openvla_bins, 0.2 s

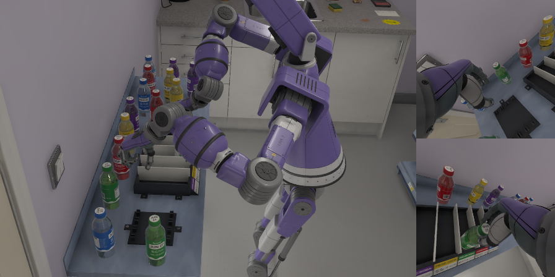R -92 -39 1626, -4 81 58, -78 -39 49, 38, tips 15 20 125, 24 73 125, 6 74 126, -10 41 59. L -204 75 1336, -3 81 58, 97 16 -18, 39, tips 15 -20 124, 24 -73 125, 7 -74 125, -10 -40 66. Base. Camera 1082, 3 -82 -58

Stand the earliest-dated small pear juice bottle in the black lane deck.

128 128 128 128 128 128 105 128 128 128 128 128 128 128 127 128 128 127 131 128 128 128 128 128 128 104 128 128 128 128 128 128 128 128 128 128 128 128 128 128 128
